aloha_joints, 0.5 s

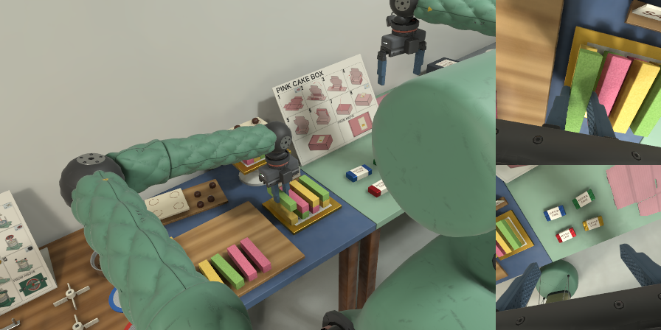R joints 104 62 -92 96 -83 99 -146, 791 -464 1142, 0 0 -100, 0 -100 0, 110. L joints 92 20 -106 93 91 -74 84, 777 -62 866, -1 1 -100, 19 -98 -1, 24. Torso joints 658. Camera -81 269 1642, 79 -22 -58, -35 -93 -12
[1.608, 0.343, -1.854, 1.627, 1.585, -1.299, 1.473, 0.22, 1.815, 1.085, -1.612, 1.670, -1.447, 1.720, -2.550, 1.00, 0.658]

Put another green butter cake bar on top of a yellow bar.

[1.615, 0.339, -1.861, 1.625, 1.592, -1.291, 1.473, 0.21, 1.834, 1.084, -1.632, 1.668, -1.438, 1.716, -2.551, 1.00, 0.655]
